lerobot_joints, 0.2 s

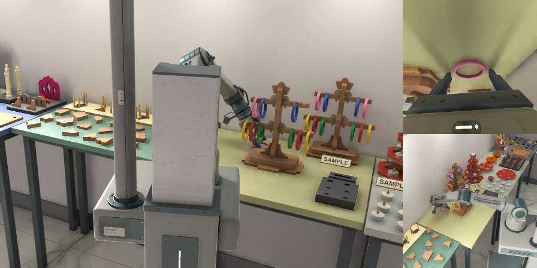R joints -7 74 -34 62 -2 54 101, 679 -228 21, -14 -56 -82, 97 -25 0, 89. Torso joints 512. Base. Camera -1018 -86 692, 93 6 -36, 8 -100 4
{"j1.pos": -7.3, "j2.pos": 73.9, "j3.pos": -34.4, "j4.pos": 61.6, "j5.pos": -2.2, "j6.pos": 53.9, "j7.pos": 100.6, "grip.pos": 81, "t1.pos": 512.3, "forward.pos": 0.0, "left.pos": 0.0, "turn_left.pos": 0.0}

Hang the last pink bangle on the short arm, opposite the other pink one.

{"j1.pos": -7.2, "j2.pos": 74.4, "j3.pos": -34.3, "j4.pos": 61.4, "j5.pos": -2.1, "j6.pos": 53.7, "j7.pos": 100.8, "grip.pos": 81, "t1.pos": 512.3, "forward.pos": 0.0, "left.pos": 0.0, "turn_left.pos": 0.0}
